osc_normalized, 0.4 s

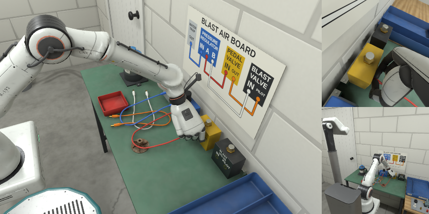R 779 -103 38, 25 20 -95, 0 -98 -20, 0, tips 23 53 154, 26 78 156, 9 65 86, -14 62 77, -32 60 70. Base. Camera 352 -635 796, 33 66 -67, 90 -44 1

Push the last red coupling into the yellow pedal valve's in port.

[-0.005, -0.001, 0.001, 0.000, 0.000, 0.000, 1.00, -0.015, -0.090, 0.042, -0.019, 0.080, 0.050, 0.000, 0.002, 0.005, -0.004, 0.005, 0.001, -0.002, 0.002, 0.002, 0.000, 0.000, 0.000]
